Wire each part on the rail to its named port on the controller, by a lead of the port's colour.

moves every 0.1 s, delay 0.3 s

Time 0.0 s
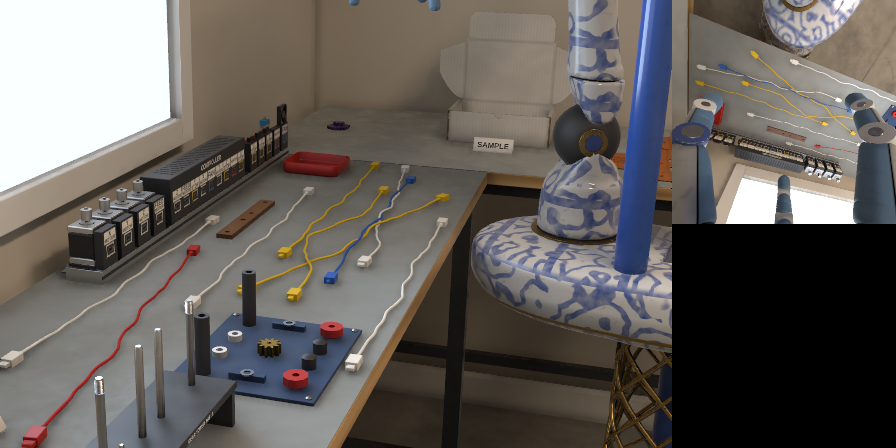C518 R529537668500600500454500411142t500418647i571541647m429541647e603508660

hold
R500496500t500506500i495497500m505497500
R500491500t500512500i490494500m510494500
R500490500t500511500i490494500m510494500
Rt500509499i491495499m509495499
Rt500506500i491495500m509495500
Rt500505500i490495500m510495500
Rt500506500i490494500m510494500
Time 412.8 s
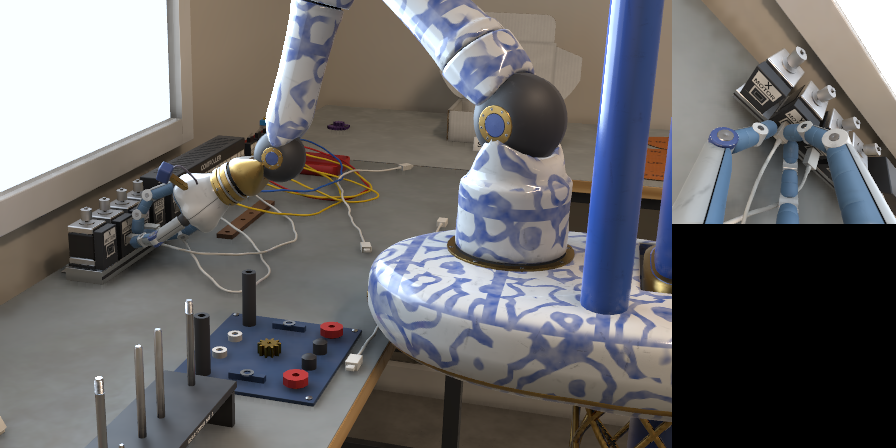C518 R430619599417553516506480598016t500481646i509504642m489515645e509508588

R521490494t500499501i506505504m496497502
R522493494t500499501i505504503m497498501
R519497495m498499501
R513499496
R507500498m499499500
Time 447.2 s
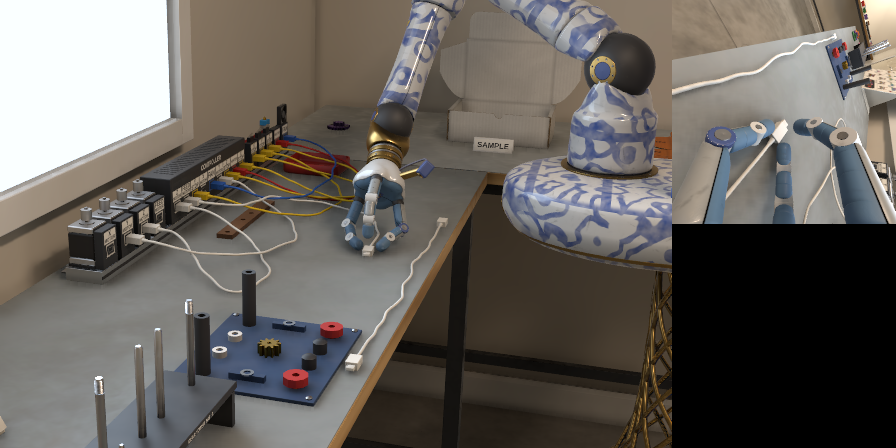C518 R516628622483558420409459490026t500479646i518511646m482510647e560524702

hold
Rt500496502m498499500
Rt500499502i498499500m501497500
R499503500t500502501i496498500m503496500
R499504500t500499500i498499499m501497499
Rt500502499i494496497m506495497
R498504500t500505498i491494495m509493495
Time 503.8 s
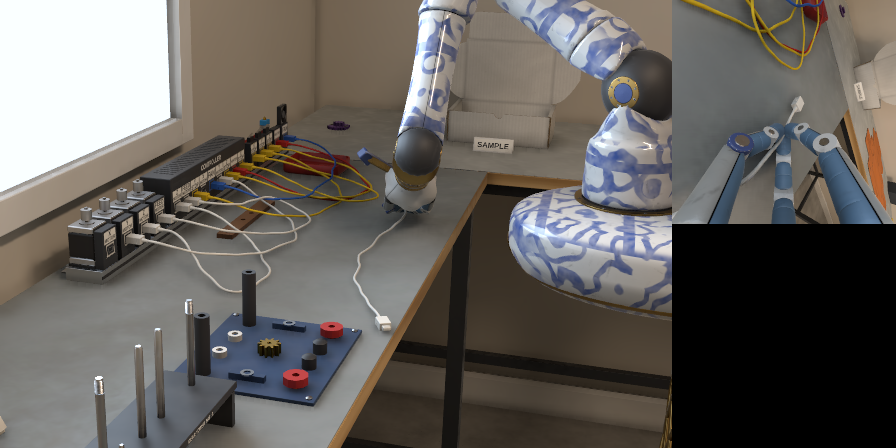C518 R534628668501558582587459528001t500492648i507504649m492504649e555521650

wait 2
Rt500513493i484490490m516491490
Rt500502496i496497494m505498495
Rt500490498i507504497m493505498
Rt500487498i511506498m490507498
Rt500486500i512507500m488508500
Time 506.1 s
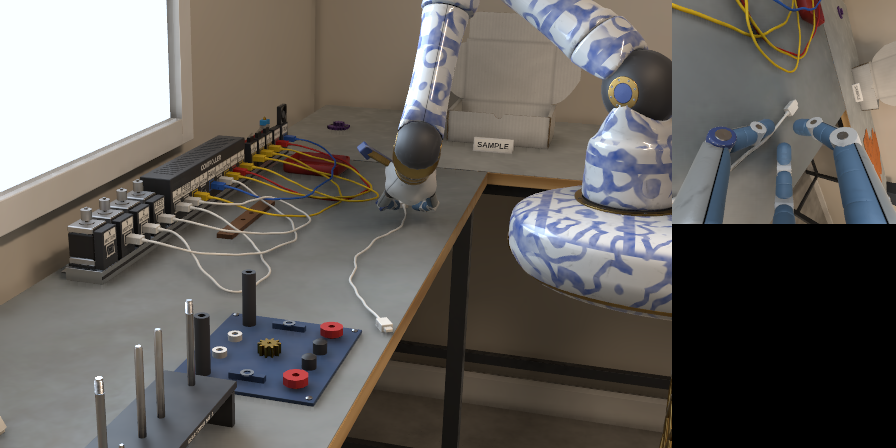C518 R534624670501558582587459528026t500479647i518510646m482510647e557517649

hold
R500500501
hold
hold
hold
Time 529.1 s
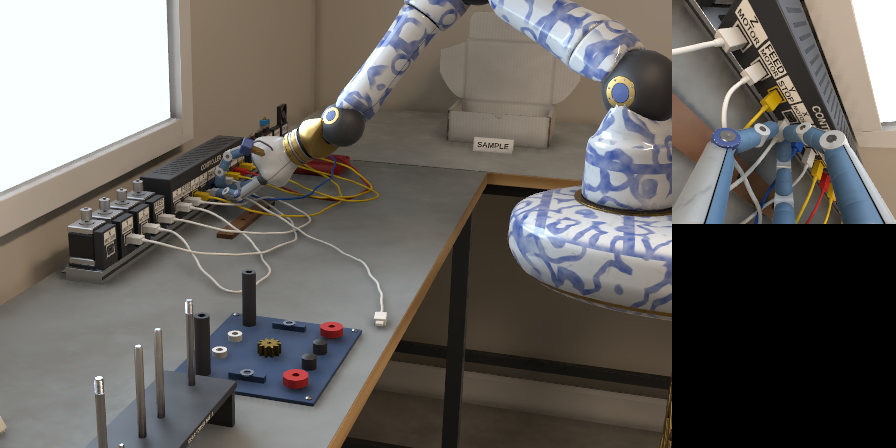C518 R453620667418551527502456590011t500484646i507504643m486508647e558527657

hold
R499500501
R498500501
Rm506495497
R498499500i499500499m507495496
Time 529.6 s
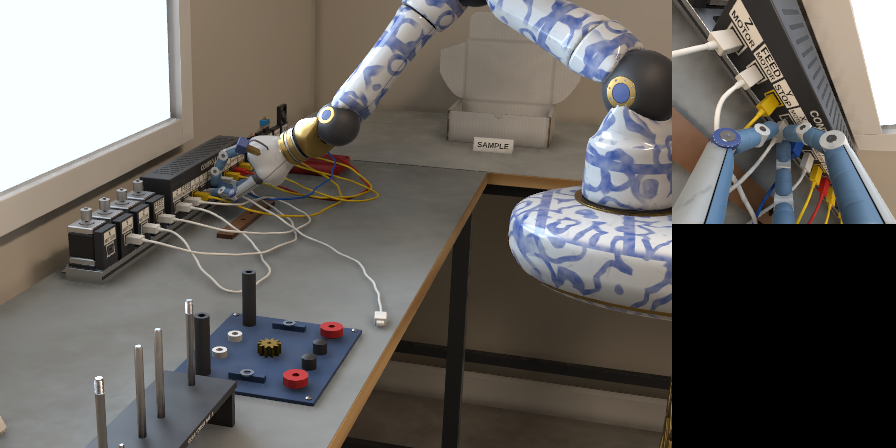C518 R451619667418551527502456590011t500484646i507504643m485507647e557527657

R499499500t500507497i498499498m509494495
R499499500t500508496i496498497m510492494
Rt500507497i499499499m507493495
Rt500505498i501501501m505493497
Rt500506497i501501501m506492496
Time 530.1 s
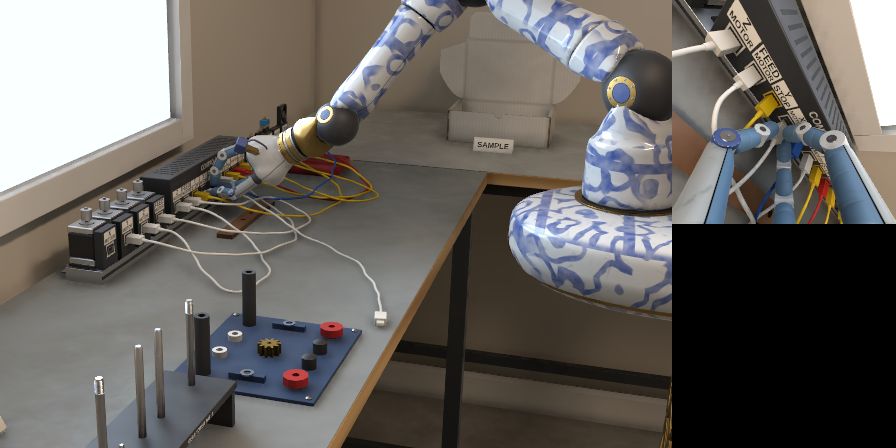C518 R451619667418551527502456590009t500485646i506503642m487508646e557527656

Rt500508496i499499499m508491495
Rt500509496i496498498m510490494
Rt500510495i495497497m511489493
Rt500509496i498499499m510490494
Rt500510495i498499499m510489493
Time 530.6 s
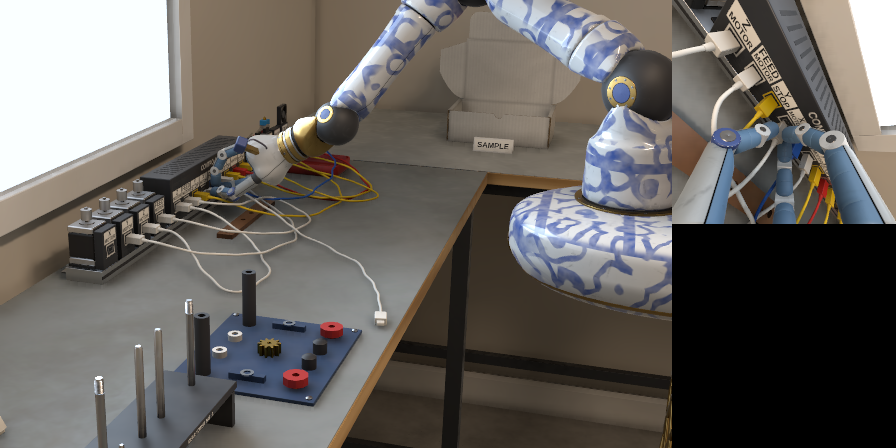C518 R451619667418551527502456590008t500485645i505503641m487509646e557527656

Rt500509496i501500500m508489494
Rt500510495i499500499m510488493
Rt500507497i502501502m507490496
Rt500504498i506503504m502493498
hold
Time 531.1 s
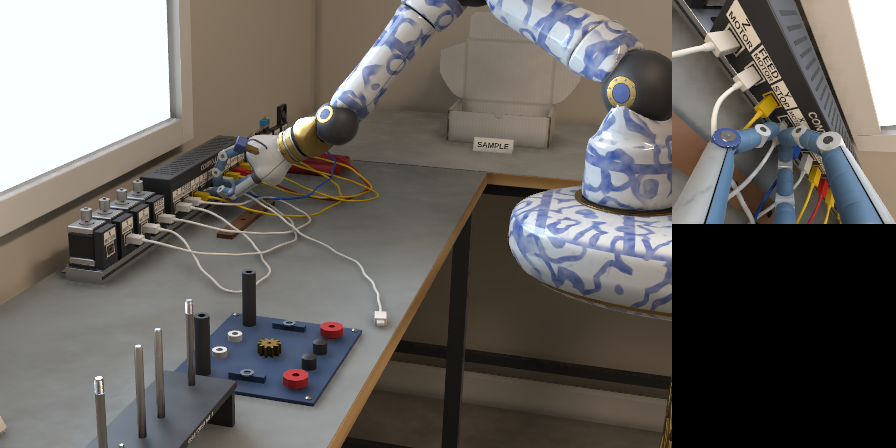C518 R451619667418551527502456590005t500485645i502501640m488509646e557527656

hold
Rm504493497
Ri500501500m505494497
hold
hold
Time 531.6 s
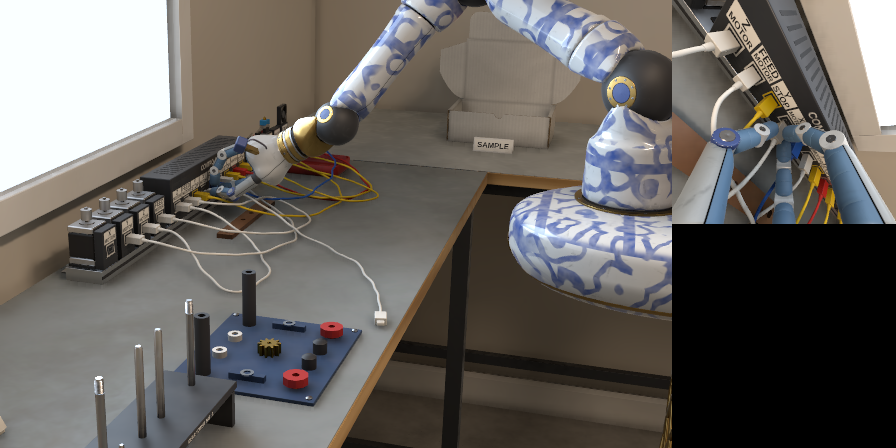C518 R451619667418551527502456590010t500484646i507503643m486508646e557527656

hold
hold
hold
hold
hold
hold
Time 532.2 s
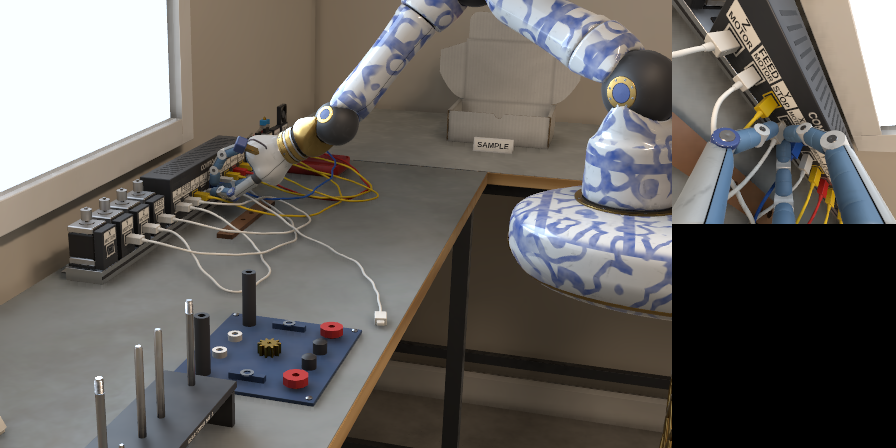C518 R451619667418551527502456590011t500484646i507504643m486508646e557527656

hold
hold
hold
Rm506495497
hold
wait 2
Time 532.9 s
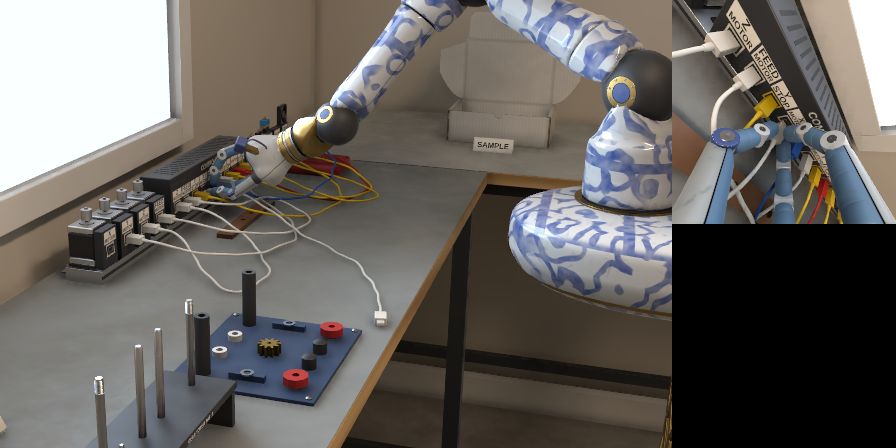C518 R451619667418551527502456590011t500484646i507504643m486508646e557527656

hold
hold
hold
hold
hold
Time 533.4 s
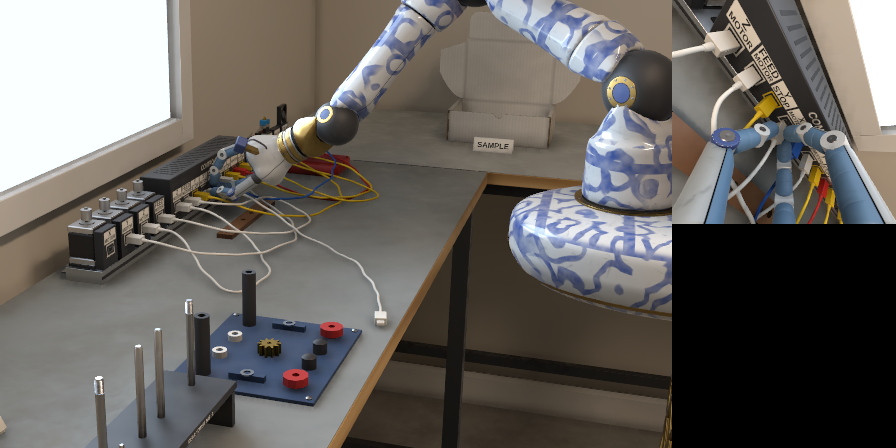C518 R451619667418551527502456590011t500484646i507504643m486508646e557527656

hold
hold
hold
hold
hold
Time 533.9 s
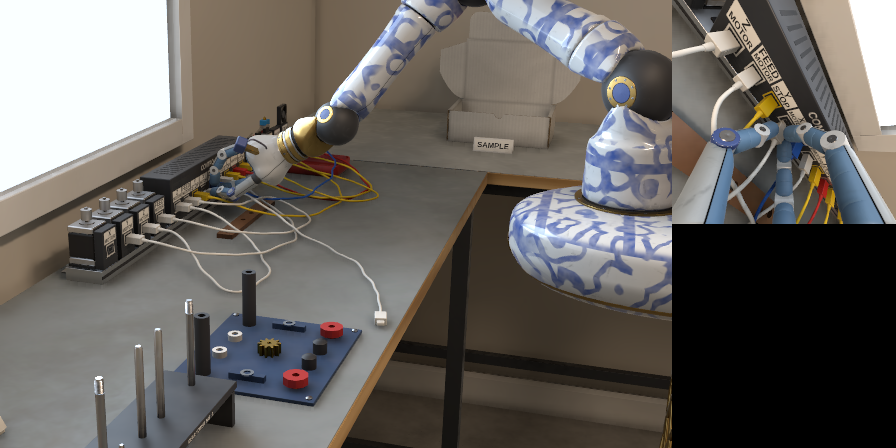C518 R451619667418551527502456590011t500484646i507504643m486508646e557527656

hold
hold
hold
hold
hold
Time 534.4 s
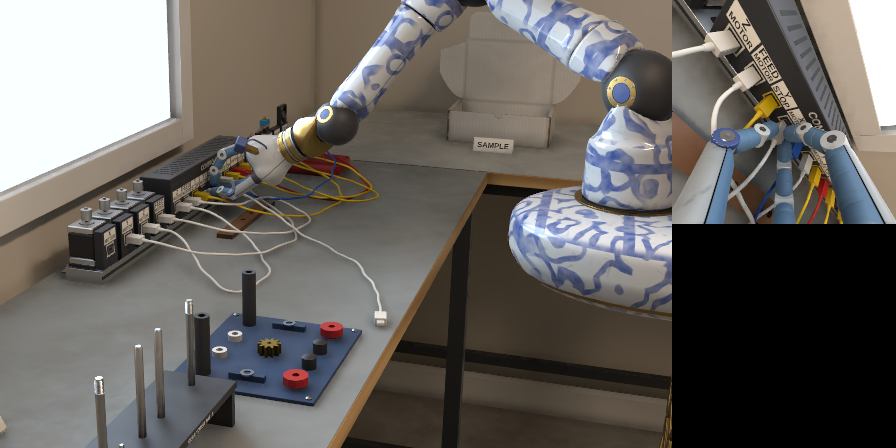C518 R451619667418551527502456590011t500484646i507504643m486508646e557527656

hold
hold
hold
hold
hold
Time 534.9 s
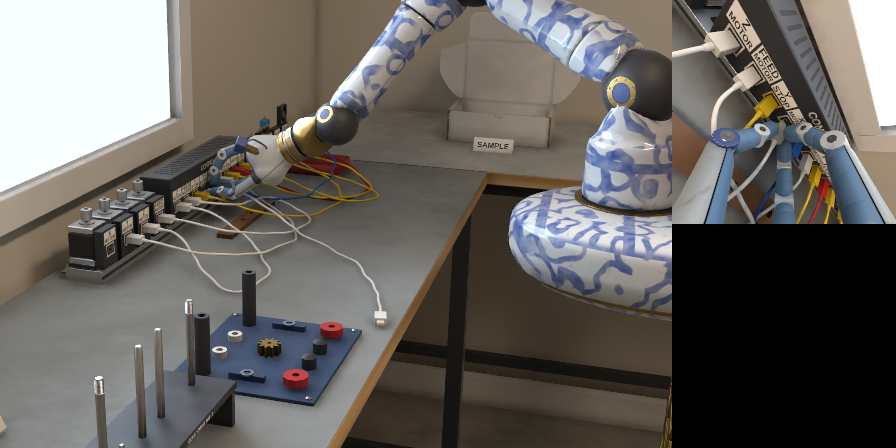C518 R451619667418551527502456590011t500484646i507504643m486508646e557527656

hold
hold
hold
hold
R502500499
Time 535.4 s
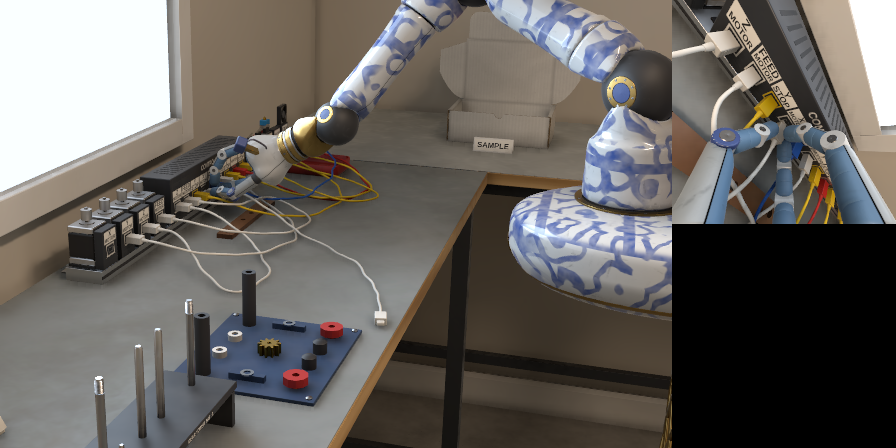C518 R451619667418551527502456590011t500484646i507504643m486508646e557527656

R503500499500500501500
R505500499500501503500
R506500500499501505500
R504500500498501506500
R502499501498501506500
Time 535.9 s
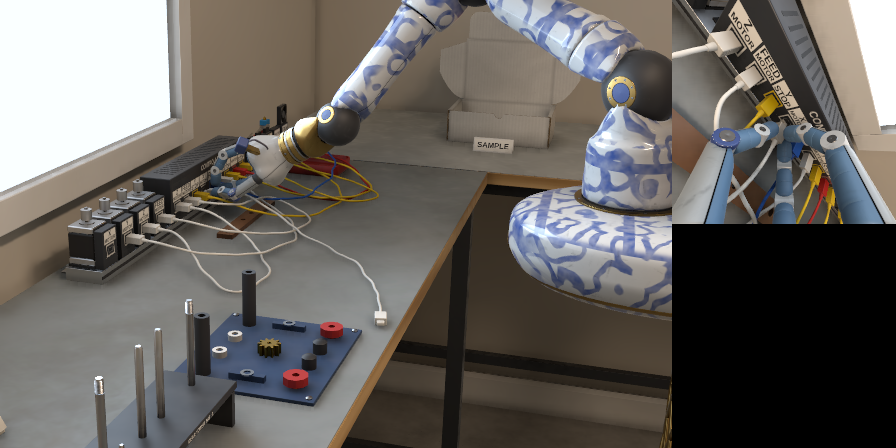C518 R451619667418550527503456590011t500484646i507504643m486508646e557528657

hold
R501500500500500502500
hold
hold
hold
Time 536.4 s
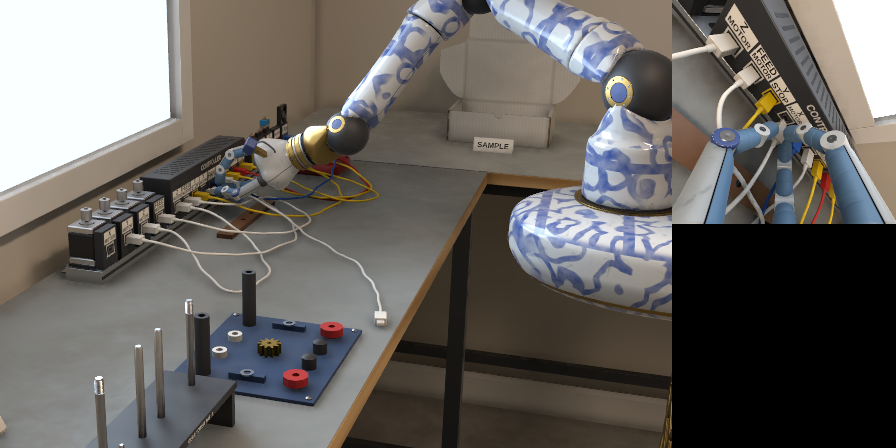C518 R453619667415544528508458591011t500484646i507504643m486509646e559530661

hold
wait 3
R498499499501503499500
R496499499502506499500
R495500499t500505498i499499499m508495496
R496500500i500499500m507495497
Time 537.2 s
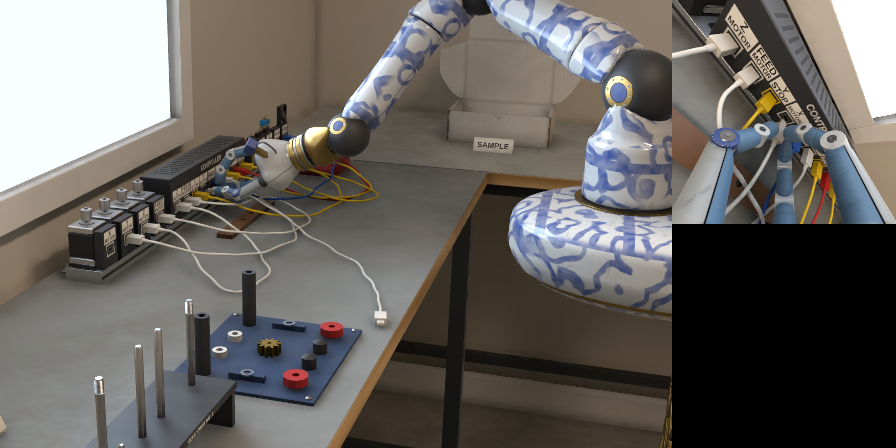C518 R453619667415543529509458590011t500484646i507504643m486509646e559531661

R498500501
R498499500
R498500501m505494497
hold
R498500501i499500499m506493496
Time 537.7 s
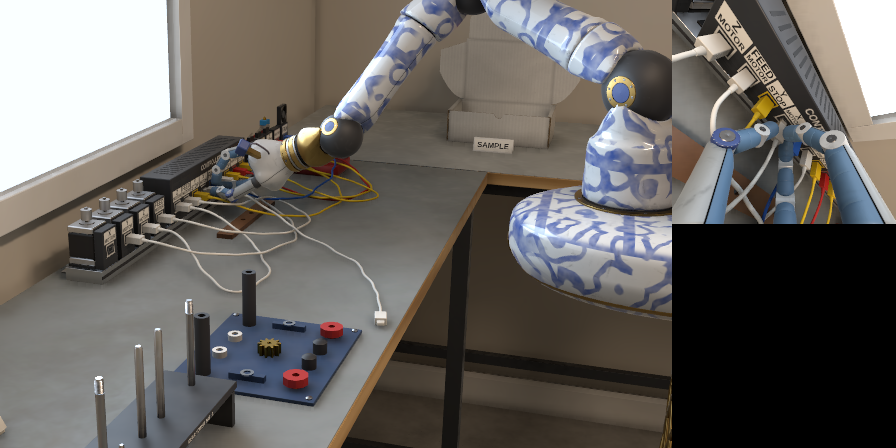C518 R451619667416544533512457589010t500484646i507503643m488510646e556530658

Rt500507497i498499498m507492495
Rt500508497i496498498m509492495
Rt500510496i495498498m510491494
Rt500511495i495497497m511490493
Rt500511495i495497497m512487492
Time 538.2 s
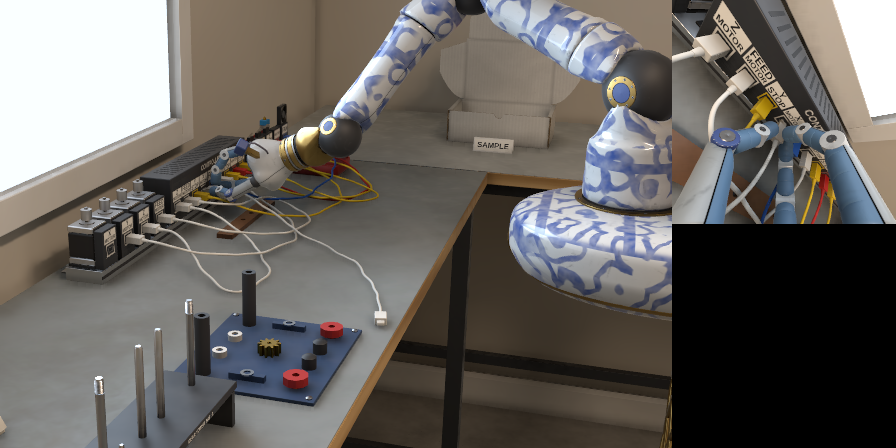C518 R451619667416544533512457589008t500484646i505503642m489509646e556531658

hold
Ri497499498
Rm511486492
hold
R499500501500500501500t500512494i496498497m512485491
R500501500499500507500t500513494i495498497m512485490
R500503500496501513500m513484490e508528522
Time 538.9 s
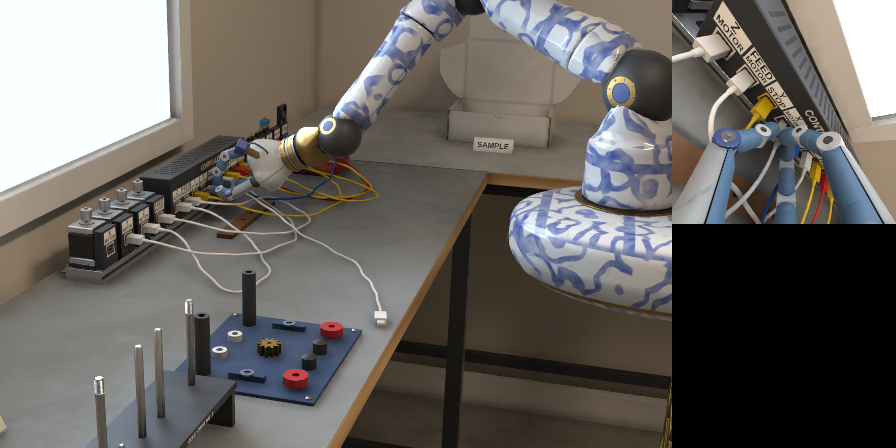C518 R451619667416544533512457589005t500486645i502501640m490510645e556531658

R500504500492501512500t500513493
R499504501491500508500
R497500501t500514493i494497496m516487489
R496497501502499500500
R496499499510500498500
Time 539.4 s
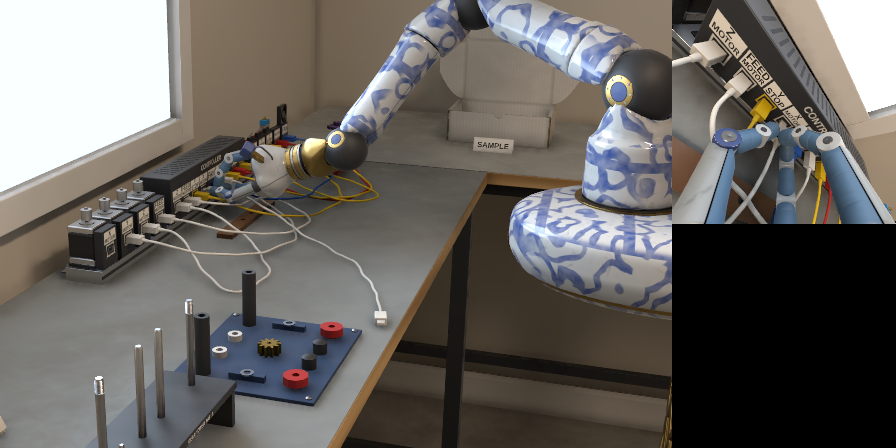C518 R451620667411534531519465592004t500486645i501501640m490510645e560540665

R495503499514500496500
R495501500
R496497501501500500500
R496500502494500502500
R496504503490500503500
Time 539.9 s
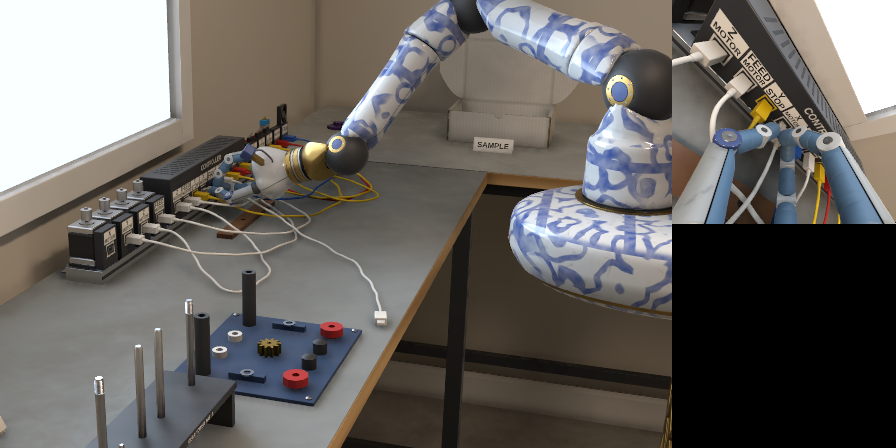C518 R450620667412533533518457589004t500486645i501501640m490511645e557538663

R496502502495500502500
R496499501501500500500
R496498500
R496499501
hold
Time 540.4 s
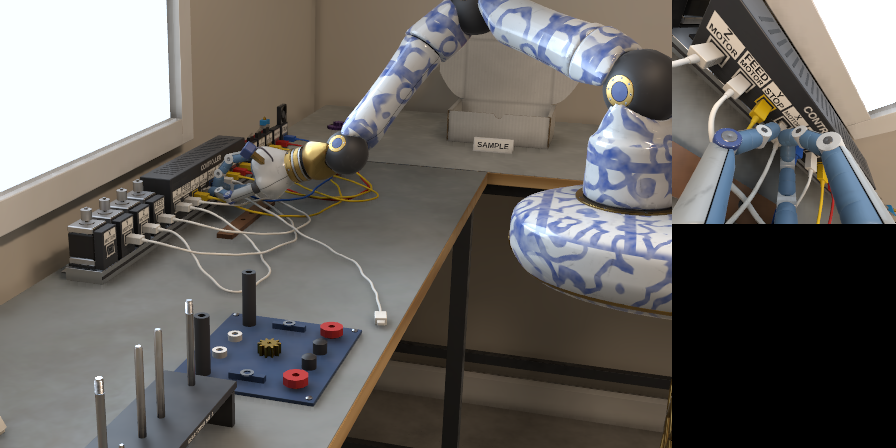C518 R450620667411533531519464591004t500486645i501501640m491511645e559539664

hold
R496503502493500502500
R496505503487500504500
R496502503
R495498502500500501500
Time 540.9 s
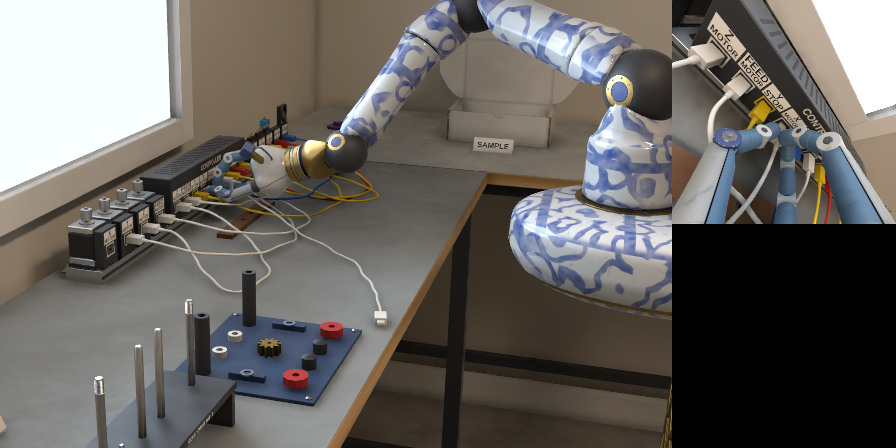C518 R450619667411533532518462591004t500486645i501501640m491511645e558538664

R494499501506500499500
R494502500509500497500
R494504500511500497500
R494504500510500497500
R495501501504500499500
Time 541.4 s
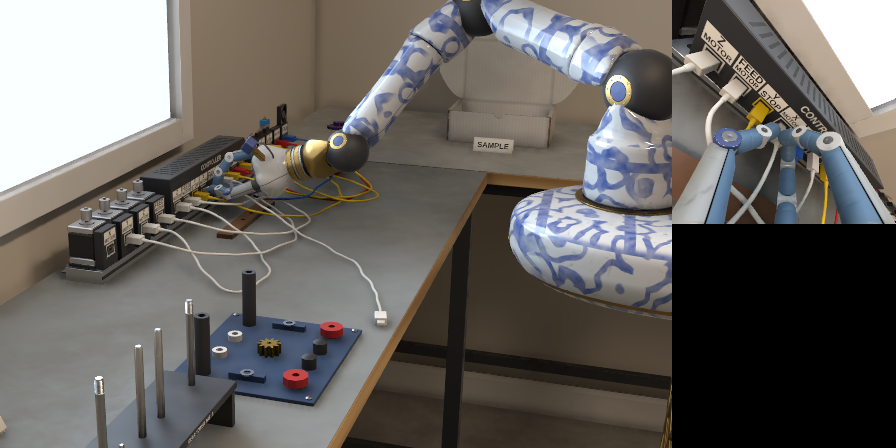C518 R450619667410533530519469593004t500487645i501501640m491511645e560540666

R495498501499500501500
R495499502495500502500
R496500502493500502500
hold
R496501502
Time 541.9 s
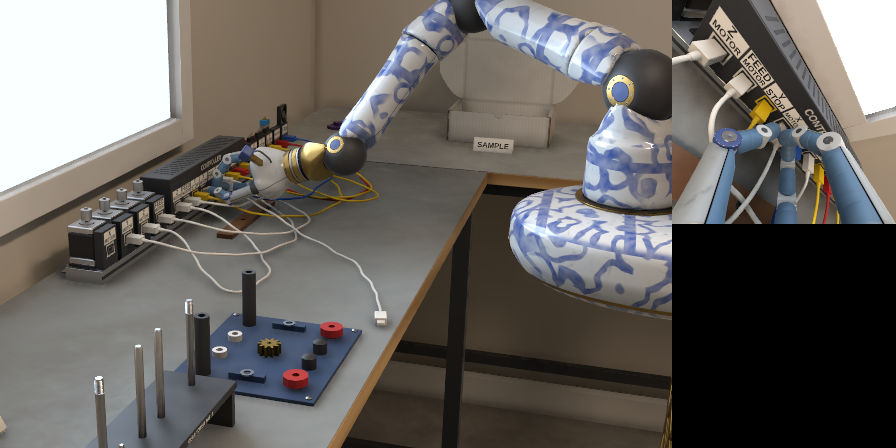C518 R450619667411533533518460590004t500487645i501501640m491511645e558539663

hold
hold
R495504502493500502500
R495506503488500503500
R495503504
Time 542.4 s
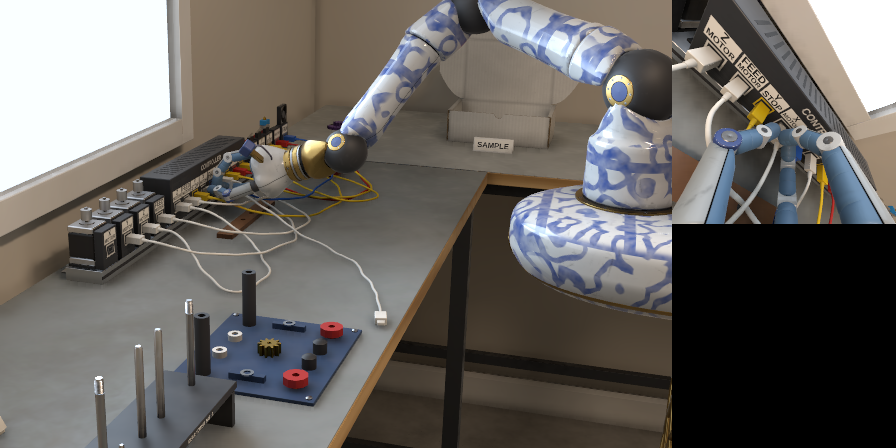C518 R450619667411533531519465592004t500487645i501501640m491511645e559539664

R495499502500500500500
R494500501507500499500
R494502501510500498500
R494504501511500497500
R494504501510500497500
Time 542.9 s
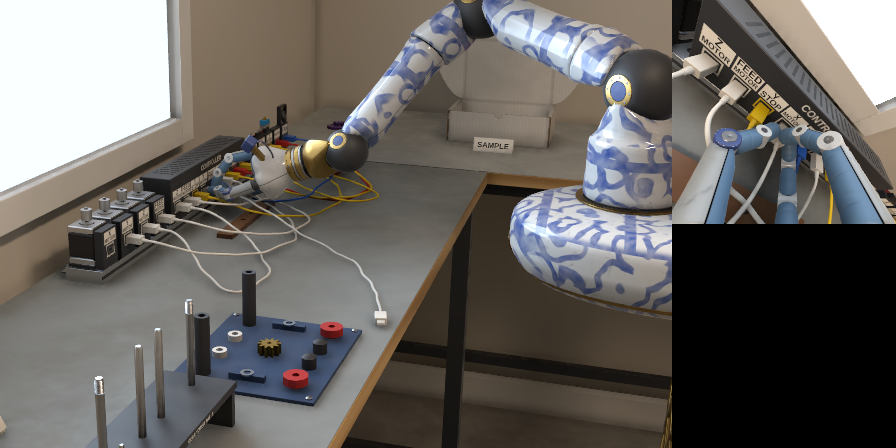C518 R450620668410534528520474595004t500487645i502501640m492512645e561541667

R494501501504500499500
R495498502498500500500
R495499503495500501500
R495501503494500502500
R495502503495500502500
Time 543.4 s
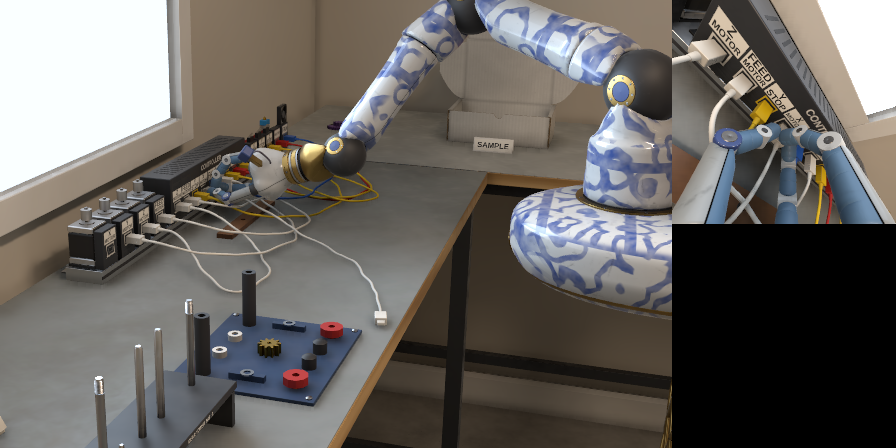C518 R450620667411533533518460590004t500487645i502501640m491512645e557539663

hold
R495501502
hold
hold
hold
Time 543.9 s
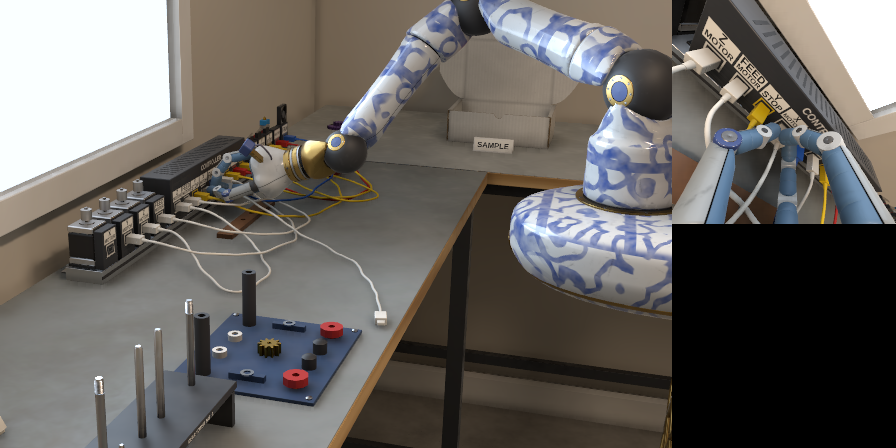C518 R450620667410533530519468593004t500487645i502501640m492512645e559540665

R495502502
R495504502
R495505502
R494502502
R494499502
R494501502
R494504502
